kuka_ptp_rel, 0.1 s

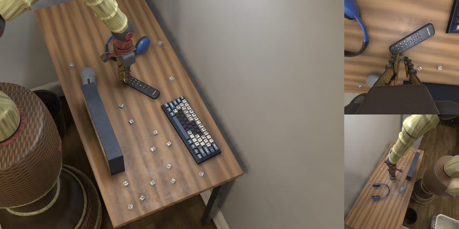R joints -35 26 40 91 0 23 10, 463 300 76, 0 0 -100, 41 -91 0, 15. Torso joints 283. Base. Camera 456 -691 1401, 11 51 -85, 99 -13 5

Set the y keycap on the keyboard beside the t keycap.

PTP_REL {A1 2.77, A2 0.79, A3 -0.44, A4 -1.14, A5 0.41, A6 0.65, A7 4.44}
GRIP(14.0)
